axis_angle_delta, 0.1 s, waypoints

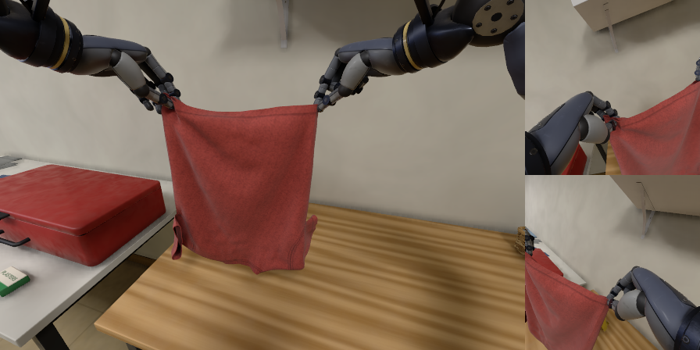R 533 -129 498, 35 45 -82, 89 12 45, 0, tips 13 45 122, 17 53 124, 6 45 63, -10 43 56, -22 41 51. L 534 136 497, 35 -45 -82, -88 13 -45, 0, tips 15 -52 119, 24 -58 125, 3 -58 125, -13 -52 122, -28 -54 110. Base. Head -3 24. Camera 142 -5 537, 91 -5 -41, -5 -100 0

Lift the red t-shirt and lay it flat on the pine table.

right position: -3.5 -0.3 -1.0; rotation: -0.29 0.95 0.13 1.9; thumb: 0.8 3.1 -1.8; index: 0.7 -3.4 -2.2; middle: 0.0 0.0 0.0; ring: 0.0 0.0 0.0; little: 0.1 -0.1 0.1
left position: -3.5 0.2 -1.0; rotation: 0.21 0.94 0.26 1.9; thumb: 0.5 -2.4 -1.5; index: -0.4 2.1 -1.0; middle: 0.1 1.2 -0.6; ring: 0.0 -0.1 0.0; little: 0.0 0.0 0.0
base: 0.0 0.0 0.0
head: 0.0 0.1
